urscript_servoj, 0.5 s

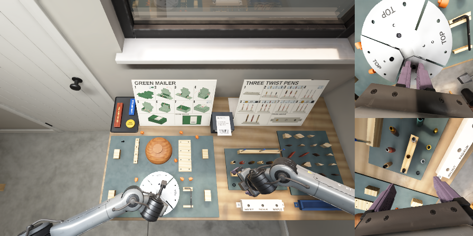R joints 20 66 -71 119 -55 -42 3, 219 -299 990, 0 0 -100, -86 -51 0, 94. L joints -1 32 -64 110 -51 -74 -96, 127 91 937, -1 0 -100, -55 -84 0, 18. Torso joints 786. Base. Head 0 69. Camera 216 0 1813, 36 0 -93, 0 -100 0
servoj([0.3476, 1.1549, -1.2361, 2.0787, -0.9546, -0.7360, 0.0542]) # right
rq_move(0) # right
servoj([-0.0241, 0.5656, -1.1250, 1.9172, -0.8849, -1.2895, -1.6678]) # left
rq_move(205) # left
set_torso([0.786])
set_base([0.000, 0.000, 0.0000])
set_head([0.0009, 1.1998])

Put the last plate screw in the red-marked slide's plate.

servoj([0.3483, 1.1544, -1.2357, 2.0791, -0.9560, -0.7361, 0.0554]) # right
servoj([-0.0900, 0.5446, -1.0010, 1.9489, -1.0060, -1.3216, -1.6509]) # left
rq_move(201) # left
